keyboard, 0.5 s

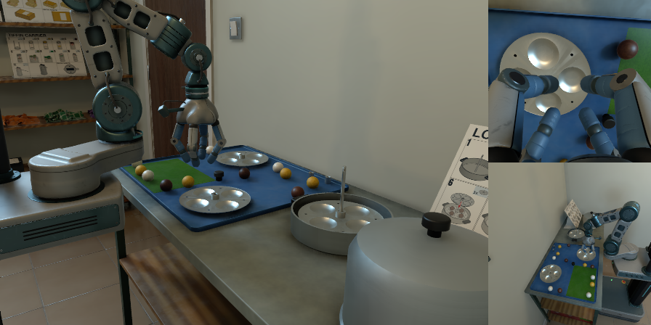R -120 298 1029, 0 100 1, 14 -1 99, 44, tips 0 -32 157, 32 0 158, 0 31 157, -32 0 157. Base. Camera 1243, 0 29 96, 100 -1 0

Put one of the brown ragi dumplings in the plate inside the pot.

> a82 f31 w45
